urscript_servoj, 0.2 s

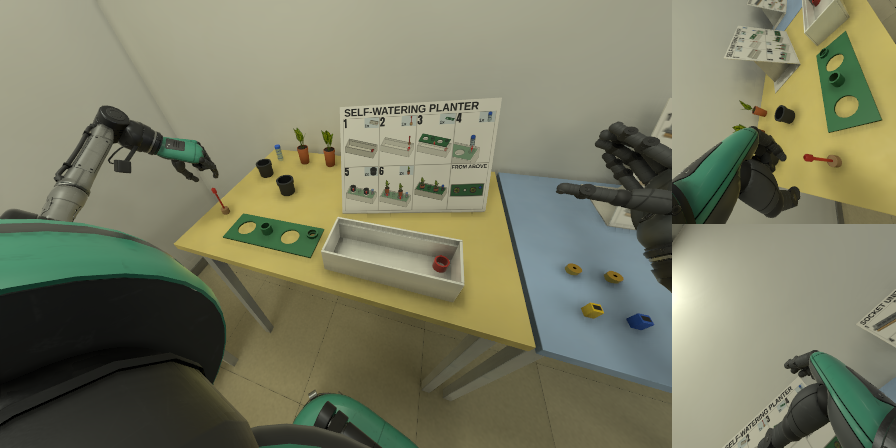R joints 39 53 -43 108 -118 -17 -109, 575 -101 285, 27 95 14, 86 -31 42, 96, tips 15 -12 123, 21 106 124, 4 106 125, -13 107 122, -28 104 102. L joints 2 72 35 56 95 -83 -93, 395 710 131, 23 25 -94, -72 70 1, 25, tips 15 -19 124, 15 -74 125, 6 -43 74, -10 -40 66, -21 -39 60. Torso joints 228. Base. Head 32 38. Camera 134 47 480, 56 42 -71, 53 -84 -8
servoj([0.6869, 0.9243, -0.7453, 1.8784, -2.0520, -0.2932, -1.9084]) # right
rq_move(0) # right
set_thumb([0.015, -0.012, 0.123]) # right
set_index([0.021, 0.106, 0.124]) # right
set_middle([0.004, 0.106, 0.125]) # right
set_ring([-0.013, 0.107, 0.122]) # right
set_little([-0.028, 0.104, 0.102]) # right
servoj([0.0375, 1.2550, 0.6075, 0.9855, 1.6572, -1.4403, -1.6238]) # left
rq_move(189) # left
set_thumb([0.015, -0.019, 0.124]) # left
set_index([0.015, -0.074, 0.125]) # left
set_middle([0.006, -0.043, 0.074]) # left
set_ring([-0.010, -0.040, 0.066]) # left
set_little([-0.021, -0.039, 0.060]) # left
set_torso([0.228])
set_base([0.000, 0.000, 0.0000])
set_head([0.5672, 0.6716])

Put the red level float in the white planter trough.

servoj([-0.0523, 1.1938, 0.7444, 1.1150, 1.5979, -1.4681, -1.5536]) # left
set_index([0.015, -0.075, 0.125]) # left
set_ring([-0.010, -0.040, 0.067]) # left
